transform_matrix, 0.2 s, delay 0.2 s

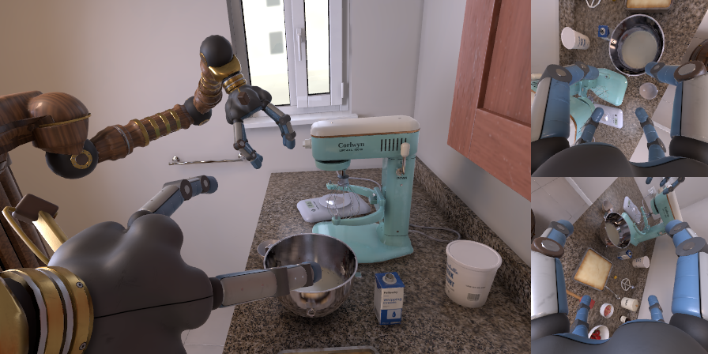R 640 -252 1356, 18 81 -56, 98 -9 19, 195, tips 0 -110 179, 109 0 179, 0 109 179, -109 0 179. L 656 260 1341, 44 -12 -89, -50 -86 -13, 114, tips 0 72 179, 62 0 179, 0 -62 179, -62 0 179. Camera 753 -508 1586, -15 91 -38, 99 12 -10
right matrix: -0.099 0.979 0.181 0.640 0.582 -0.091 0.808 -0.252 0.807 0.185 -0.561 1.356; gripper: 0.195; thumb: 0.000 -0.110 0.179; index: 0.109 0.000 0.179; middle: 0.000 0.109 0.179; ring: -0.109 0.000 0.179
left matrix: 0.749 -0.498 0.437 0.656 -0.499 -0.858 -0.122 0.260 0.436 -0.127 -0.891 1.341; gripper: 0.114; thumb: 0.000 0.072 0.179; index: 0.062 0.000 0.179; middle: 0.000 -0.062 0.179; ring: -0.062 0.000 0.179

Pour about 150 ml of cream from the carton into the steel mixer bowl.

right matrix: -0.099 0.978 0.181 0.641 0.582 -0.091 0.808 -0.253 0.807 0.186 -0.560 1.356
left matrix: 0.715 -0.603 0.354 0.722 -0.615 -0.783 -0.094 0.204 0.334 -0.151 -0.931 1.304; gripper: 0.091; thumb: 0.000 0.060 0.178; index: 0.047 0.000 0.177; middle: 0.000 -0.047 0.177; ring: -0.047 0.000 0.177
